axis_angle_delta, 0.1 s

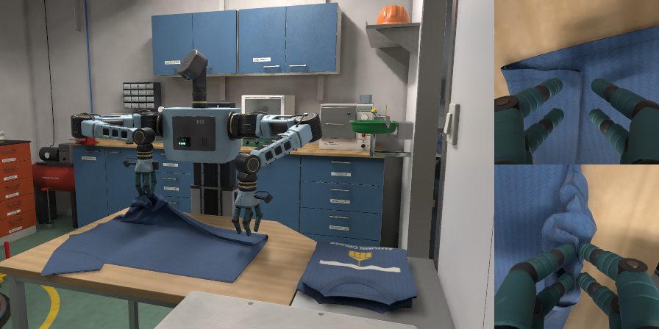R 294 -124 129, 0 0 -100, -99 -14 0, 0, tips 18 -8 132, 19 9 132, -19 8 132, -19 -9 132. L 419 337 64, 0 0 -100, 97 -23 0, 28, tips 19 22 131, 19 -22 131, -19 -22 131, -19 22 131. Base. Camera 1672 752 493, -94 -31 -16, -32 95 0

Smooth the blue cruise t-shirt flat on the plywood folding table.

right position: 0.0 0.0 0.0; thumb: 0.0 1.6 -0.7; index: 0.0 -2.1 -1.1; middle: 0.0 -2.1 -1.2; ring: 0.0 2.4 -1.3
left position: -0.3 -0.4 -0.7; rotation: -0.43 0.28 -0.86 1.0; gripper: 2.8; thumb: 0.0 0.0 0.0; index: 0.0 0.0 0.0; middle: 0.0 0.0 0.0; ring: 0.0 0.0 0.0
base: 0.0 0.0 0.0
